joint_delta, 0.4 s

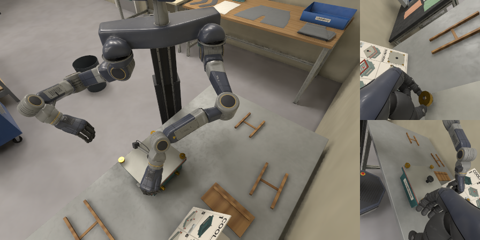R joints 107 70 -69 95 109 -109 -80, 267 -433 242, 0 -1 -100, 26 97 -1, 40, tips 15 19 124, 21 74 126, 4 74 125, -13 75 122, -28 76 109. L joints -10 75 -90 61 50 -54 45, 536 -182 124, 1 2 -100, -81 59 0, 6, tips 12 -33 123, 15 -63 125, 6 -45 63, -10 -43 56, -22 -42 51. Torso joints 675. Base. Camera 857 -86 916, -64 10 -76, 22 97 -5

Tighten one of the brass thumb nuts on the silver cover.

R502500500498500499497501t500500500i500499500m500500500r500500500l500500500 L497498505502523515465494t509463480i509541476m500500500r500500500l501501501 B500500500
